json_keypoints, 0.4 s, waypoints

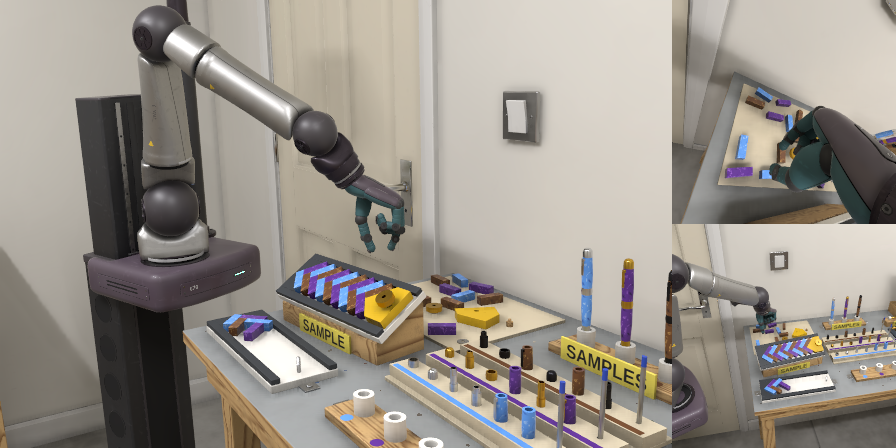R 491 138 975, 0 0 -100, 64 77 0, 11, tips 15 28 125, 15 65 125, 6 44 74, -10 40 66, -21 39 60. Base. Camera 1246 -856 1295, -64 74 -22, 76 65 -4
{"arm": {"points": [491.4, 137.8, 1095.0, 481.1, 125.8, 975.0, 501.0, 149.5, 974.9], "thumb": [15.4, 28.4, 124.8], "index": [15.1, 64.9, 125.4], "middle": [6.4, 43.8, 74.5], "ring": [-9.6, 40.0, 65.9], "little": [-21.3, 39.4, 59.9]}, "base": [0.0, 0.0, 0.000]}

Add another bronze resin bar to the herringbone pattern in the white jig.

{"arm": {"points": [524.1, 270.0, 1032.1, 518.0, 256.3, 912.1, 530.8, 284.0, 912.1], "thumb": [15.5, 28.4, 124.8], "index": [15.5, 64.5, 125.4], "middle": [6.3, 43.0, 73.7], "ring": [-9.7, 40.0, 65.7], "little": [-20.7, 39.4, 59.1]}, "base": [-0.1, -0.2, 0.000]}
